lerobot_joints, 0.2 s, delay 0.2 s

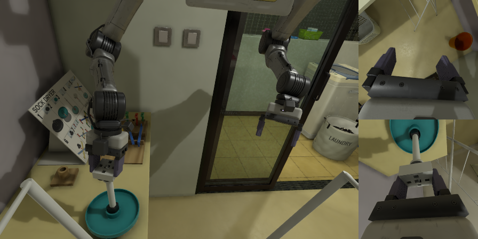R joints 3 35 -32 101 21 -69 33, 414 -274 224, 31 1 -95, -3 100 0, 56. L joints -46 -6 0 131 7 -56 146, 195 198 274, 48 -12 -87, -42 -90 -11, 94. Torso joints 758. Base. Camera 777 -31 645, -84 -13 -53, -20 98 8
{"right_j1.pos": 2.8, "right_j2.pos": 34.8, "right_j3.pos": -32.1, "right_j4.pos": 100.6, "right_j5.pos": 21.2, "right_j6.pos": -68.6, "right_j7.pos": 32.8, "right_grip.pos": 59, "left_j1.pos": -46.5, "left_j2.pos": -5.6, "left_j3.pos": 0.3, "left_j4.pos": 131.1, "left_j5.pos": 6.6, "left_j6.pos": -56.2, "left_j7.pos": 146.1, "left_grip.pos": 100, "t1.pos": 757.6, "forward.pos": 0.0, "left.pos": 0.0, "turn_left.pos": 0.0}

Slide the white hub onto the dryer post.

{"right_j1.pos": 2.7, "right_j2.pos": 33.7, "right_j3.pos": -32.7, "right_j4.pos": 97.0, "right_j5.pos": 20.4, "right_j6.pos": -65.6, "right_j7.pos": 32.0, "right_grip.pos": 48, "left_j1.pos": -46.5, "left_j2.pos": -5.6, "left_j3.pos": 0.3, "left_j4.pos": 131.1, "left_j5.pos": 6.6, "left_j6.pos": -56.2, "left_j7.pos": 146.1, "left_grip.pos": 100, "t1.pos": 757.7, "forward.pos": 0.0, "left.pos": -0.1, "turn_left.pos": 0.0}
